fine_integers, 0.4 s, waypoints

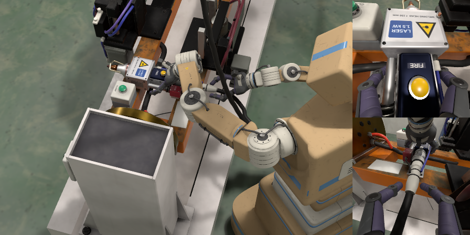R 486 186 46, 51 73 -46, 83 -55 6, 37, tips 0 -27 146, 0 27 146. L 646 353 28, 52 42 -74, 70 -71 9, 95, tips 0 55 146, 0 -56 147. Camera -548 838 1780, 48 -23 -85, -48 -88 -4
48574,18645,4635,-20501,-11583,-12998,3683,0,-2662,14604,0,2681,14639,64631,35284,2800,-25418,-10991,-10256,9469,0,5509,14628,0,-5620,14686

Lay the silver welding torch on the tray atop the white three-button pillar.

48572,18661,4551,-20427,-11684,-13016,2132,0,-1815,14603,0,1883,14642,64638,35277,2812,-25383,-11126,-10221,8539,0,5174,14631,0,-4969,14682
